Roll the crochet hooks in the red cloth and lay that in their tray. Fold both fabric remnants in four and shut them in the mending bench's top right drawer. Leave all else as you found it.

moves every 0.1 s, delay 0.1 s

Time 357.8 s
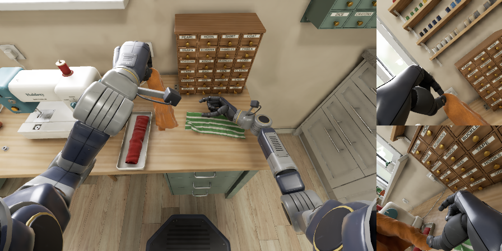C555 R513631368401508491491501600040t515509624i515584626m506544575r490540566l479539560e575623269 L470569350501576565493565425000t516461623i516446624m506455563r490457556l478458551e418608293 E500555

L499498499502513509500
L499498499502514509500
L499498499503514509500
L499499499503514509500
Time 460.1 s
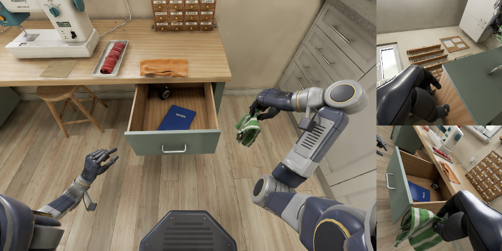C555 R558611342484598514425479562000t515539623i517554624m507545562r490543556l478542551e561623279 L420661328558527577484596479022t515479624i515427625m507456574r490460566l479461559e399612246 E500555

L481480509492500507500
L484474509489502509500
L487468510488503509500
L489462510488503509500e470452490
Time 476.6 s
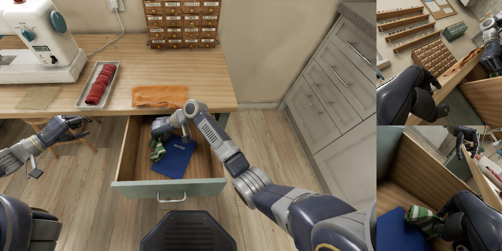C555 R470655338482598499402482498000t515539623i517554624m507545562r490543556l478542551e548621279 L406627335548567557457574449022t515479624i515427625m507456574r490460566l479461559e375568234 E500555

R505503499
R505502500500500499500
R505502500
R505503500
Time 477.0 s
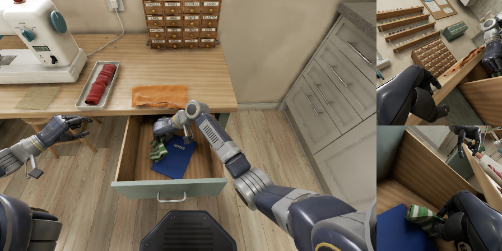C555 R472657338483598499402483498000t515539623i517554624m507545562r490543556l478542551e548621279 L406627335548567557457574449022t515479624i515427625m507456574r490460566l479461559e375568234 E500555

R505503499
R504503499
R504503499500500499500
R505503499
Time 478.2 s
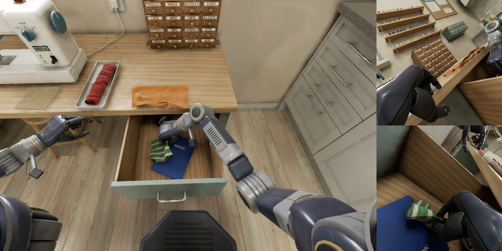C555 R477662338485599499401485498000t515539623i517554624m507545562r490543556l478542551e550622277 L406627335548567557457574449022t515479624i515427625m507456574r490460566l479461559e375568234 E500555

R504503499
R505503499
R504503499501500499500
R504504499
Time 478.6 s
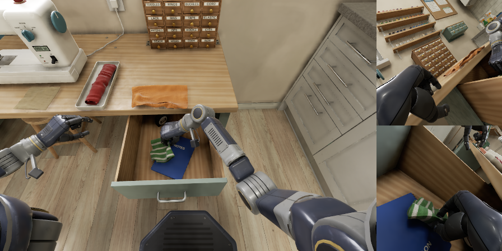C555 R479664338486599499401486498000t515539623i517554624m507545562r490543556l478542551e551622276 L406627335548567557457574449022t515479624i515427625m507456574r490460566l479461559e375568234 E500555

R504504499
R504504499
R504504500
R505504500
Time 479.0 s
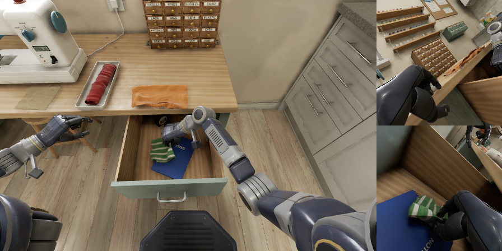C555 R480666338487599500401487497000t515539623i517554624m507545562r490543556l478542551e551623276 L406627335548567557457574449022t515479624i515427625m507456574r490460566l479461559e375568234 E500555

R505503499500500499500
R504504499
R503504499
R504504499
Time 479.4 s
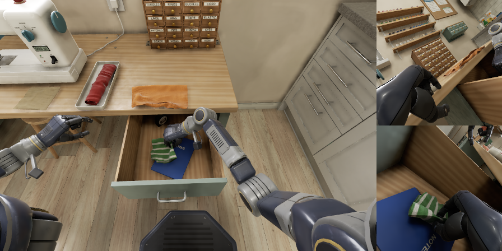C555 R482668338488599500401488497000t515539623i517554624m507545562r490543556l478542551e551623275 L406627335548567557457574449022t515479624i515427625m507456574r490460566l479461559e375568234 E500555

R504504499
R504504499500500499500
R504504500
R504504500
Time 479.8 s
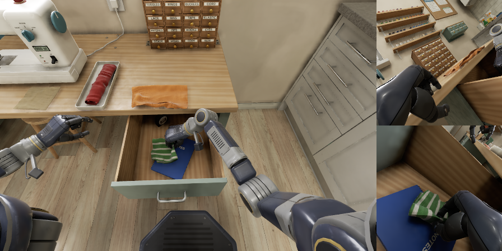C556 R485675337488599499401488498000t515539623i517554624m507545562r490543556l478542551e553628274 L408632335548567557457574449022t515479624i515427625m507456574r490460566l479461559e377573234 E500555

R503503499
R503504499
R504504499500500499500
R504504499
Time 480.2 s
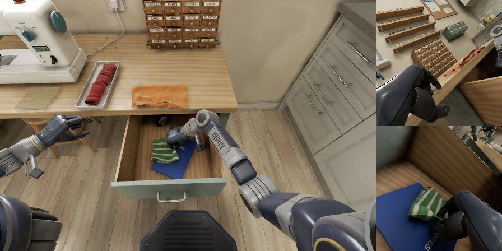C555 R485672338489599499401489498000t515539623i517554624m507545562r490543556l478542551e552623274 L406627335548567557457574449022t515479624i515427625m507456574r490460566l479461559e375568234 E500555

R503504499
R503504500
R503504500
R503503499
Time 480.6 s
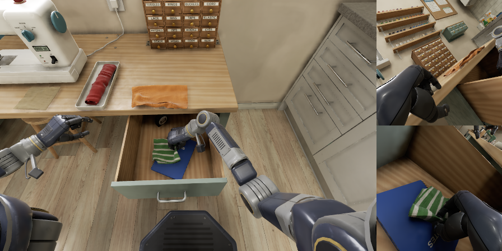C555 R486674338490599499401490497000t515539623i517554624m507545562r490543556l478542551e552623274 L406627335548567557457574449022t515479624i515427625m507456574r490460566l479461559e375568234 E500555

R502501499
hold
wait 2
R501500499500500499500t501513495i502487495
R502500499t501512496i502488496
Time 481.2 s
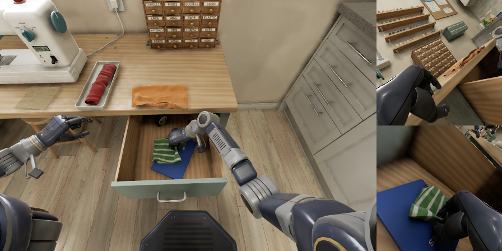C555 R487675338489599499401489498000t515539623i517554624m507545562r490543556l478542551e552624274 L406627335548567557457574449022t515479624i515427625m507456574r490460566l479461559e375568234 E500555

R502499499501499499500t501508497i501493497m500500502r500499502l500499501
R502500499t500499500i500502500m499499505r500499504l501498505
R502500499500500499500t500493501i499509501m499499509r500498508
R502500500500500498500i499509501m500499506l501498506
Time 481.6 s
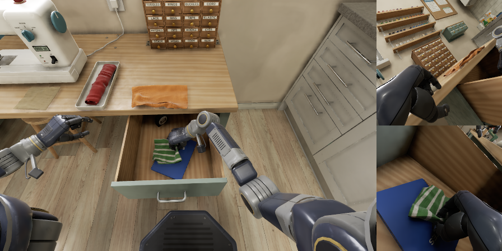C555 R487675337491600500400491497000t515538623i516554624m507544564r490542558l478541553e552624274 L406627335548567557457574449022t515479624i515427625m507456574r490460566l479461559e375568234 E500555

R502499500t500490501i499511501m500500503r500499505l500499504
R502500499500500499500i499506500m500500502
Rt500496500m500500502r500500502
R501499499m500500502l500500501
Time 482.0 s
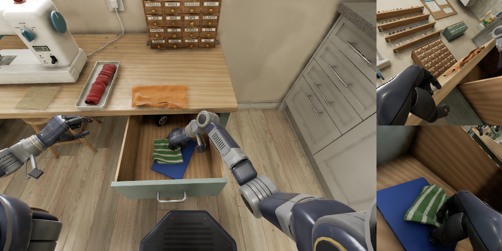C555 R488675338493600500400493497012t515528624i515566625m506543571r490540565l479539559e552623274 L406627335548567557457574449022t515479624i515427625m507456574r490460566l479461559e375568234 E500555

Rm500500502
Rm500500502
hold
R502499499
R503499499500500499500
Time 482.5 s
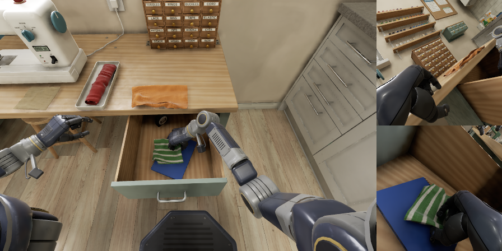C555 R488675337493600500400493497013t515527624i515567625m507543574r490540566l478539560e552624274 L406627335548567557457574449022t515479624i515427625m507456574r490460566l479461559e375568234 E500555

R504499500500500498500
R505498500501500497500
R506497500501500497500
R506498499500500497500
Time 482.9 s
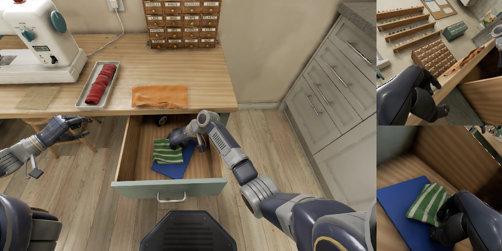C555 R490674338497600501400497497013t515527624i515567625m507543574r490540566l478539560e553624274 L406627335548567557457574449022t515479624i515427625m507456574r490460566l479461559e375568234 E500555

R505498499500500497500
R505497499500500498500
R505497499500500498500
R506498499500500497500
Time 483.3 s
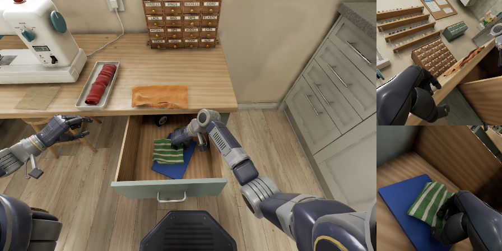C555 R492674338501600500400501497013t515527624i515567625m507543574r490540566l478539560e553624274 L406627335548567557457574449022t515479624i515427625m507456574r490460566l479461559e375568234 E500555

R506498499
R506497500500500498500
R506497499500500498500
R505497499500500498500
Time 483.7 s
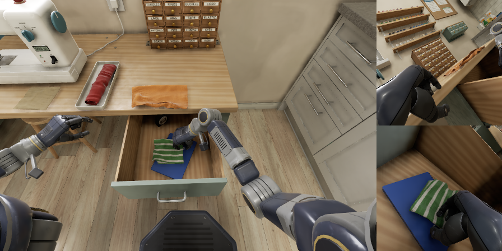C556 R496678337504600500400504497013t515527624i515567625m507543574r490540566l478539560e555628273 L408632335548567557457574449022t515479624i515427625m507456574r490460566l479461559e377573234 E500555

R505498499500500498500
R505497500
R506497500500500498500
R506497499500500498500
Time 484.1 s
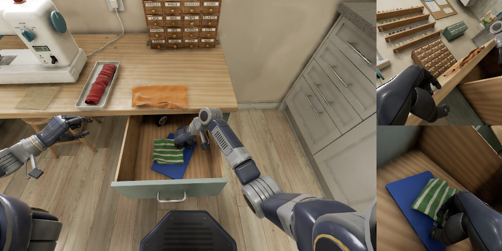C555 R497672338507600500400507497013t515527624i515567625m507543574r490540566l478539560e554624274 L406627335548567557457574449022t515479624i515427625m507456574r490460566l479461559e375568234 E500555

R505496499500500498500
R504496499500500498500
R504495500
R504494499
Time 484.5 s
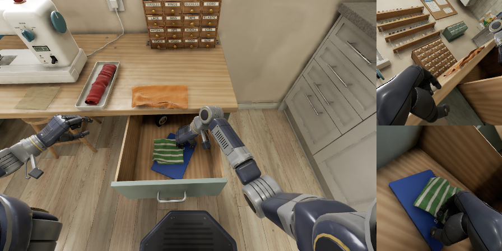C556 R500675337510600500401510497013t515527624i515567625m507543574r490540566l478539560e556628274 L408632335548567557457574449022t515479624i515427625m507456574r490460566l479461559e377573234 E500555

R503494499500501500500
R503495499
R503494499500501501500
R502494499
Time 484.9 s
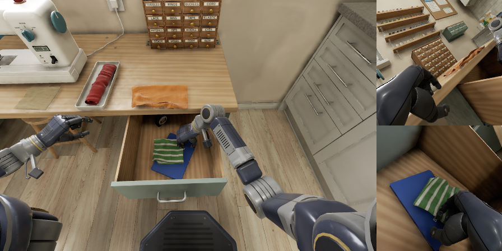C556 R502673337510600500401510498013t515527624i515567625m507543574r490540566l478539560e556629273 L408632335548567557457574449022t515479624i515427625m507456574r490460566l479461559e377573234 E500555

R502494499500501501500
R502494499
R501494498500501500500
R501494499
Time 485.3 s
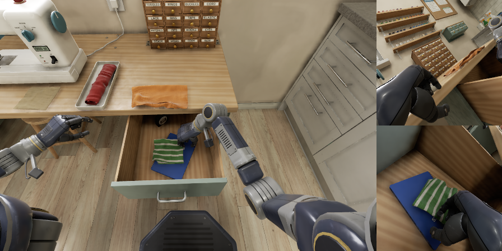C556 R502671337509600500400509499013t515527624i515567625m507543574r490540566l478539560e557629273 L408632335548567557457574449022t515479624i515427625m507456574r490460566l479461559e377573234 E500555

R502494499500501500500
R502494499501501501500
R502494499
R502494499500501500500
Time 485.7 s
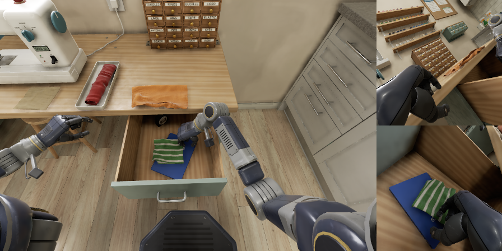C556 R502668336508600501400508501013t515527624i515567625m507543574r490540566l478539560e557629272 L408632335548567557457574449022t515479624i515427625m507456574r490460566l479461559e377573234 E500555

R501493499
R501494499500501501500
R501494499
R501494498
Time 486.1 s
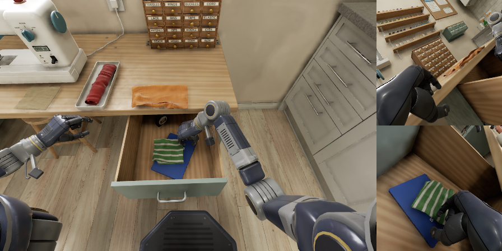C555 R501661337508600500400508502013t515527624i515567625m507543574r490540566l478539560e556624273 L406627335548567557457574449022t515479624i515427625m507456574r490460566l479461559e375568234 E500555

R501493498
R501494499500501500500
R501494499
R501494499
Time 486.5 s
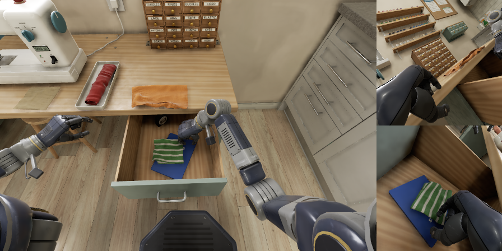C556 R503663336508600500400508503013t515527624i515567625m507543574r490540566l478539560e557629272 L408632335548567557457574449022t515479624i515427625m507456574r490460566l479461559e377573234 E500555

R501494499
hold
R501499499
hold
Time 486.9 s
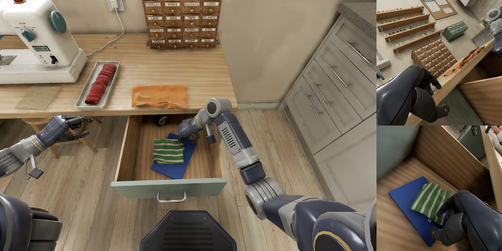C556 R503662336508600500400508503013t515527624i515567625m507543574r490540566l478539560e557629272 L408632335548567557457574449022t515479624i515427625m507456574r490460566l479461559e377573234 E500555

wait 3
R500500499
hold
hold
L502499500499501502500
L504498501498503503500t500501500
L506496502497505505500
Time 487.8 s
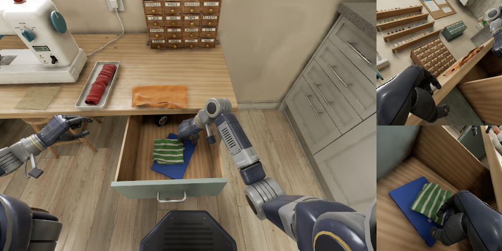C555 R501657336508600500400508503013t515527624i515567625m507543574r490540566l478539560e556624273 L406627336547568555455573448022t515479624i515427625m507456574r490460566l479461559e375567234 E500555

L508496503496506507500i500499500
L509495503496508508500
L510495503495509509500t500501500i500498500
L511495504494509510500
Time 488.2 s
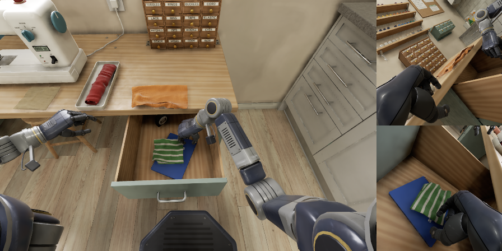C556 R503662336508600500400508503013t515527624i515567625m507543574r490540566l478539560e557629272 L411631336545576546442565450024t515480624i515426625m507456574r490460566l479461559e375565240 E500555

L511495504494509510500t500502500
L511495504495509510500i500499500
L511495504495509509500t500502500i500499500
L511495504494509509500i500499500
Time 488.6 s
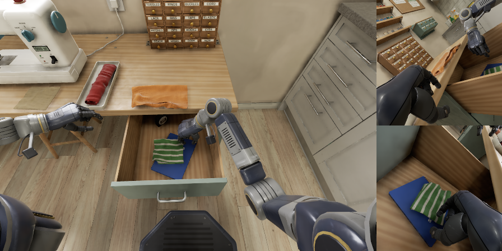C556 R503662336508600500400508503013t515527624i515567625m507543574r490540566l478539560e557629272 L415629338539586533427551454026t515482624i515425625m507456574r490460566l479461559e376555249 E500555

L511494504494509510500t500502500i500498500
L511494504495509510500t500501500i500499500
L511495503495508509500e506490516
L507498501497505506500e500505504
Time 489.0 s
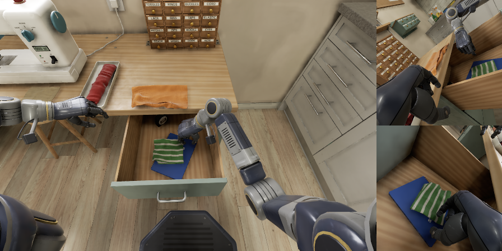C556 R503662336508600500400508503013t515527624i515567625m507543574r490540566l478539560e557629272 L419628340529593521415536461028t515483624i515423625m507456574r490460566l479461559e379545259 E500555

Le495517494
L500499499e493523488
Le494524489
L501499500500500500500t500501500i500499500e495525489
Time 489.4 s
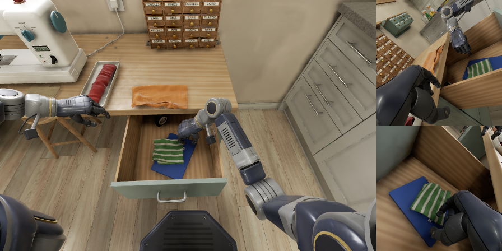C556 R503662335508600500400508503013t515527624i515567625m507543574r490540566l478539560e557629272 L420628340527595518413532463028t515483624i515423625m507456574r490460566l479461559e378550257 E500555

L504498501498503503500e499512500
L508496502496506507500t500502500e504493516
L512495504495508509500i500499500e508481525
R501499500500501501500 L512495505494509509500i500498500
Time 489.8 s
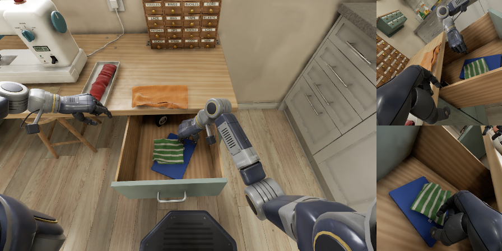C555 R501657336508600500400508503013t515527624i515567625m507543574r490540566l478539560e556624273 L421622341521597513409525467030t515484624i515423625m507456574r490460566l479461559e376549258 E500555

L510496503495509509500
R501499499500500500500 L509496503496508508500t500501500
L508497502496506506500
L506498501497504505500
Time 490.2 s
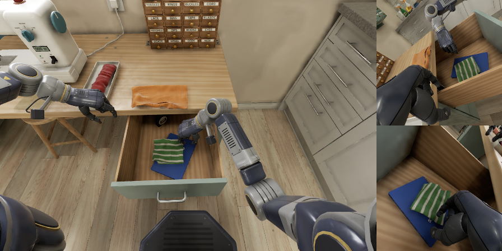C556 R503662335507600500400507504013t515527624i515567625m507543574r490540566l478539560e557629272 L426626342510599504403511477032t515485624i515421625m507456574r490460566l479461559e382547268 E500555

L504498500
hold
R500500499
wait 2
L502499500
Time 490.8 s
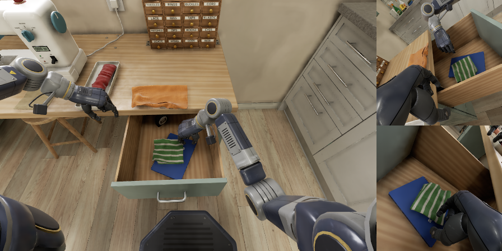C556 R503662335507600500400507504013t515527624i515567625m507543574r490540566l478539560e557629272 L427626342507600502402507480032t514486624i515421625m507456574r490460566l479461559e384544271 E500555

L504498501500501501500t501501500i500499500e500505502
L507497503e501504504
L509496505500501501500t500502500i500499500
L511494507500501501500i500499500
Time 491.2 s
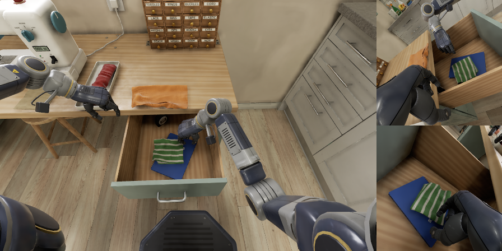C556 R503662335507600500400507504013t515527624i515567625m507543574r490540566l478539560e557629272 L429625344506600501402507480033t515486624i515420625m507456574r490460566l479461559e384545272 E500555

L512494507500502501500i500498500e503506508
L512494507t500501500i500499500e502510508
L510495506500501500500i500499500e504504509
L508496504e505499509
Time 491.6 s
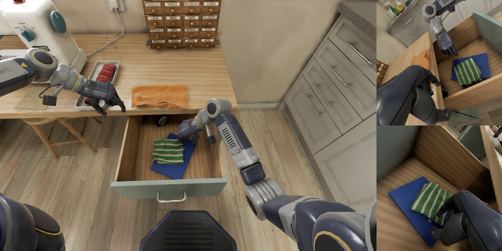C556 R503662335507600500400507504013t515527624i515567625m507543574r490540566l478539560e557629272 L433623347506600501402506483035t515488624i515419625m507456574r490460566l479461559e385547275 E500555

L507497503500501501500e504498506
Le502501504
hold
L501499499
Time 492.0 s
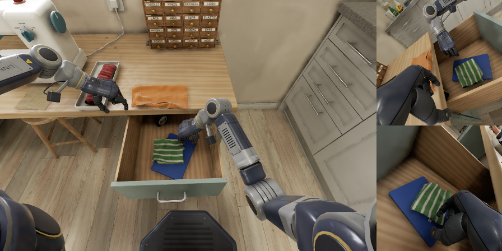C556 R503662335507600500400507504013t515527624i515567625m507543574r490540566l478539560e557629272 L435622348505600501401505484036t515488624i515418625m507456574r490460566l479461559e386546278 E500555

hold
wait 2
R500501500500500501500
R498503500500500502500t500499500
R496505500500499502500
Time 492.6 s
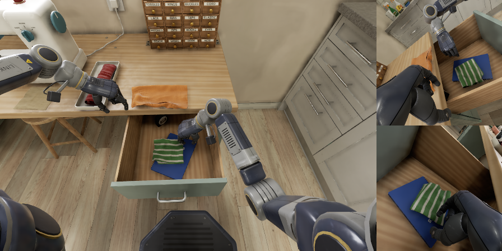C556 R503662336506600500400506504013t515527624i515567625m507543574r490540566l478539560e557629272 L435622348505600501401505484036t515488624i515418625m507456574r490460566l479461559e386546278 E500555

R495507499500499503500i500501500
R495508500501499504500t500499500
R495510500501499504500t500499500i500502500
R495511500500499504500t500499500i500501500
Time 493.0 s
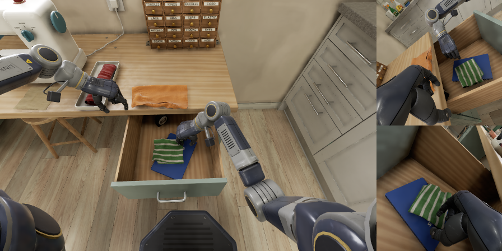C556 R500666336502600500400502502015t515526624i515568625m507543574r490540566l478539560e557629271 L435622348505600501401505484036t515488624i515418625m507456574r490460566l479461559e386546278 E500555

R495511500500499505500t500499500i500501500
R496511500500499505500t500499500
R496512499500499504500
R497512500501500503500
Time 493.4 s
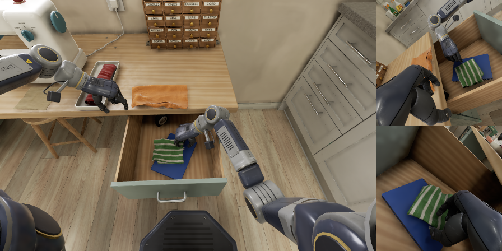C556 R497671336495600500400495501016t515525624i515569625m507543574r490540566l478539560e557630270 L435622348505600501401505484036t515488624i515418625m507456574r490460566l479461559e386546278 E500555

R497511500501500503500
R498511500500500503500
R498509499500500503500
R499507499
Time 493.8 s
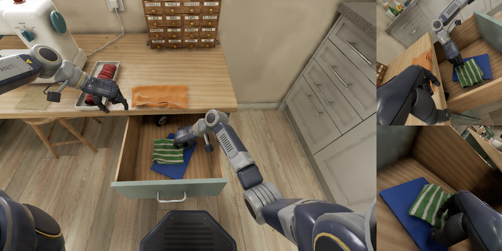C556 R496676336491600500400491501016t515525624i515569625m507543574r490540566l478539560e556630269 L435622348505600501401505484036t515488624i515418625m507456574r490460566l479461559e386546278 E500555

R500505499500500501500
R500502500500500501500
hold
hold
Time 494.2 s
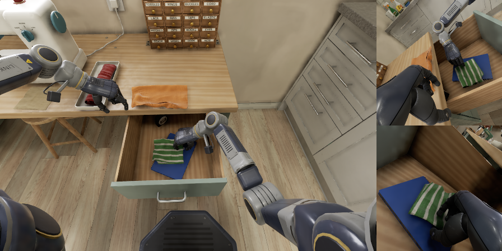C556 R495678336489599500401489501016t515525624i515569625m507543574r490540566l478539560e556630269 L435622348505600501401505484036t515488624i515418625m507456574r490460566l479461559e386546278 E500555

hold
R501500499
R501501500
R500502500
R500502500
R500503501
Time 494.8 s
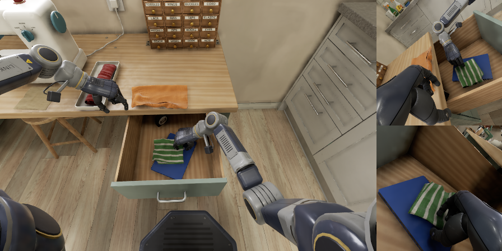C556 R495679337489599500401489501016t515525624i515569625m507543574r490540566l478539560e556630269 L435622348505600501401505484036t515488624i515418625m507456574r490460566l479461559e386546278 E500555

R500504501
R500503501
R500503501
hold
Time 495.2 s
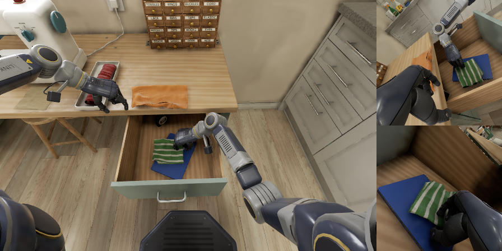C556 R495681337489599500401489500016t515525624i515569625m507543574r490540566l478539560e556630270 L435622348505600501401505484036t515488624i515418625m507456574r490460566l479461559e386546278 E500555

R501501500
hold
hold
hold
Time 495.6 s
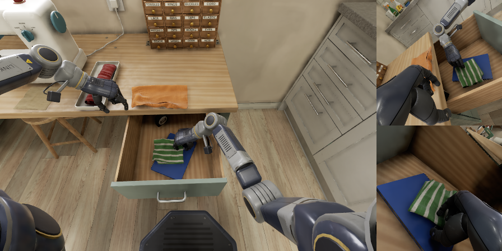C556 R495681338489599500401489501016t515525624i515569625m507543574r490540566l478539560e556630270 L435622348505600501401505484036t515488624i515418625m507456574r490460566l479461559e386546278 E500555

R500500499
hold
R500500499
R501501499
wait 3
R501501499
Rt500499500
hold
hold
R501502499
hold
hold
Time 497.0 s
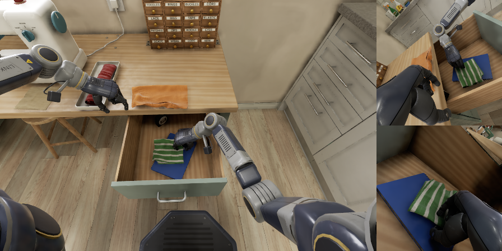C555 R493677338489599500401489500017t515525624i515569625m507543574r490540566l478539560e554625272 L434617349505600501402505483036t515488624i515418625m507456574r490460566l479461559e385541278 E500555

R501501499t500502500i500498500
Rt501506499i501494499m500500498r500500498l501501498
Rt501512497i501489497m500500497r500500497
Rt502518495i502483495m500500497r500500497l501500497
Rt501512497i501489497m500500497r500500497l501500497
Rt501510497i502491497m500500497r500500497
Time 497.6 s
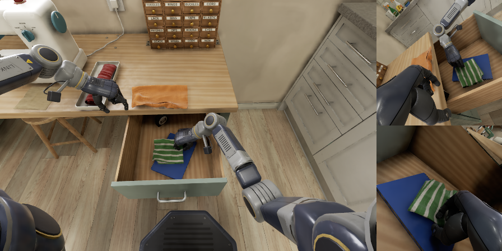C555 R493677338489599500401489500000t516536621i517557622m507543571r490540564l479539557e554625272 L434617349505600501402505483036t515488624i515418625m507456574r490460566l479461559e385541278 E500555

R501501498t500506499i501494499m500500497r500500497l500500498
R501502498t500502500i500497500m500500497r500500497l500500498
Rt499499501i499499500m500500497l500500498
Rt500499501i500500501m500500497r500501497l500501498
